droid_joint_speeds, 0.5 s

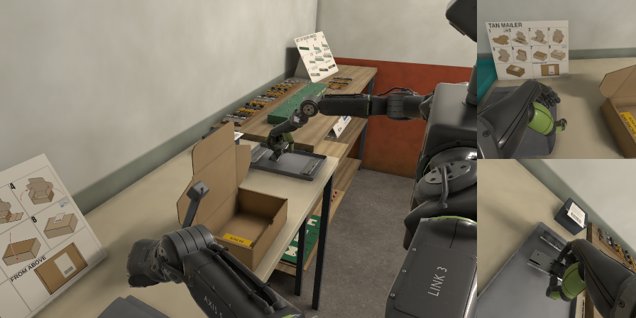R joints 51 63 -56 75 68 -48 11, 569 -459 42, 0 0 -100, 100 -1 0, 20, tips 17 22 107, 17 70 108, 6 45 65, -10 42 58, -22 41 53. L joints 57 84 -64 113 78 -35 57, 484 319 158, 13 -56 -82, -97 -24 1, 36, tips 15 -21 124, 21 -72 126, 4 -73 125, -12 -73 121, -27 -75 110. Torso joints 426. Base. Camera 113 716 638, 42 -79 -44, -88 -47 -2

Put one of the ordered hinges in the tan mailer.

[0.02, 0.04, 0.02, 0.10, 0.05, -0.06, -0.05, 0.95, 0.000, 0.000, 0.000, 0.000, 0.000, 0.000, 0.000, 0.001, -0.003, 0.000, 0.001, -0.002, -0.001, 0.002, -0.003, 0.00, 0.00, 0.00, 0.00, 0.00, 0.00, 0.00, 0.62, 0.000, 0.000, 0.000, 0.000, 0.000, 0.000, 0.000, 0.000, 0.000, 0.000, 0.000, 0.000, 0.000, 0.000, 0.000, 0.000, 0.000, 0.000, 0.000]
